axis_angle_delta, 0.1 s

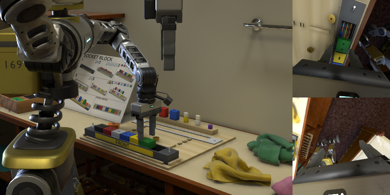R 313 -345 1228, 0 0 -100, 0 -100 0, 110. L 271 271 862, 0 0 -100, -66 -75 0, 50. Base. Camera 273 -1180 1361, 0 97 -24, 100 0 0

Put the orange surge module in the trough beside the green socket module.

right position: 0.0 0.0 0.0
left position: -1.8 3.4 0.6; rotation: 0.00 -0.10 0.99 4.8
